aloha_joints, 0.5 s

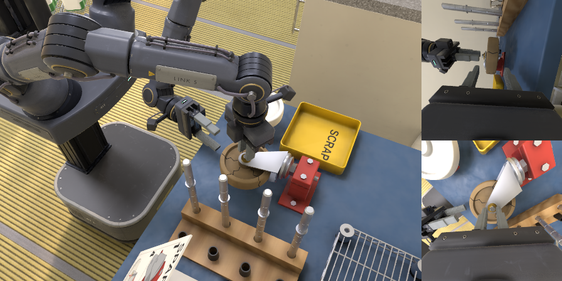R joints -9 61 11 46 -30 80 142, 642 -103 123, 0 0 -100, 86 -50 0, 19. L joints -16 75 11 111 3 -90 60, 542 -69 69, 95 -30 0, 0 0 -100, 56. Torso joints 480. Base. Camera 803 -538 778, -30 52 -80, 89 46 -3
[-0.278, 1.314, 0.197, 1.930, 0.058, -1.573, 1.046, 0.51, -0.152, 1.069, 0.195, 0.796, -0.519, 1.404, 2.471, 0.18, 0.480, 0.000, 0.000, 0.000]

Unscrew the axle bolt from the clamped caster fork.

[-0.278, 1.314, 0.197, 1.930, 0.058, -1.573, 1.046, 0.51, -0.148, 1.079, 0.178, 0.819, -0.509, 1.368, 2.541, 0.18, 0.480, 0.000, 0.000, 0.000]
